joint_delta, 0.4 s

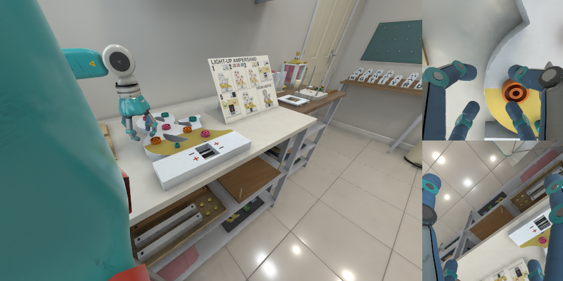R joints 99 16 -53 88 98 -109 5, 351 47 383, 0 0 -100, 0 100 0, 126, tips 0 -73 123, 72 0 123, 0 72 123, -72 0 123. L joints -32 58 20 122 -119 92 51, 203 532 72, 0 1 -100, 73 68 1, 48, tips 0 31 123, 31 0 123, 0 -30 122, -30 0 123. Torso joints 527. Base. Head 52 34. Camera 131 69 319, 51 65 -57, 78 -62 0

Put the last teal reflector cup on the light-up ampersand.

L317455641472541430324501i501500500m500499500r499500500 E499499
